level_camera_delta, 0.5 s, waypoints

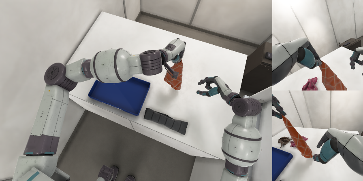R 334 824 328, -62 76 19, 29 0 96, 18, tips 22 31 153, 22 85 155, 8 54 93. L 190 667 434, 36 91 20, -49 37 -79, 0, tips 23 -47 154, 26 -65 155, 9 -56 79. Base. Camera 1847, -4 93 36, 100 4 0

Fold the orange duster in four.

R500501501501497501495t500502500i500496500m500500499 L500500497500509500500t499490497i501510497m500500500 B500500500
